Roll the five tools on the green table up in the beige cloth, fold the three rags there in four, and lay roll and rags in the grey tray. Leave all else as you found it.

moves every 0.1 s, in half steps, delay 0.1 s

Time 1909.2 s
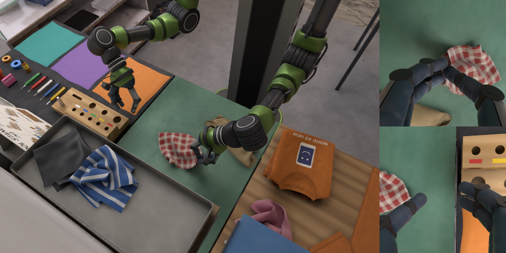C557 R437699397495593464411512545042t500470646i512530647m488529647e489666480 L505707349470595498413474541000t500509645i512498646m488496646e585663414

L543538477506498502500
L540536477508498503500
L540536477507496500500
L540534477507496500500
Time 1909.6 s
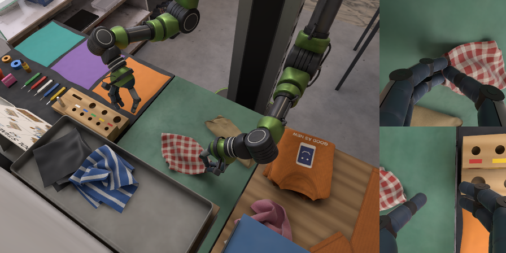C557 R437699397495593464411512545042t500470646i512530647m488529647e489666480 L513715344469595502413470539000t500509645i512498646m488496646e587663412

L540532477507498500500
L541530479506498502500
L539528479506498502500
L540528477506496502500
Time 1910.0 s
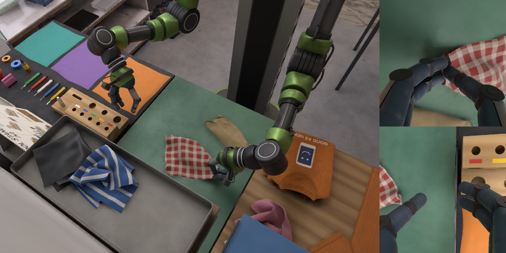C557 R437699397495593464411512545042t500470646i512530647m488529647e489666480 L519721340468594506412468536000t500509645i512498646m488496646e589662409

L537526478507496500500
L536524479
L525516487503498500500
hold
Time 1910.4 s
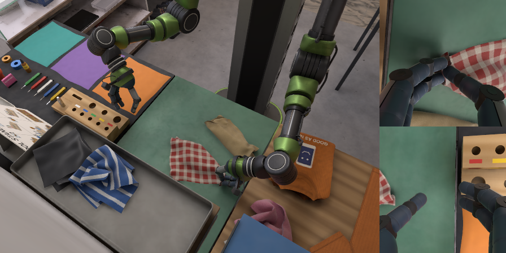C557 R437699397495593464411512545042t500470646i512530647m488529647e489666480 L525725336467594508412466533000t500509645i512498646m488496646e590660405

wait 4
L499498502
hold
hold
hold
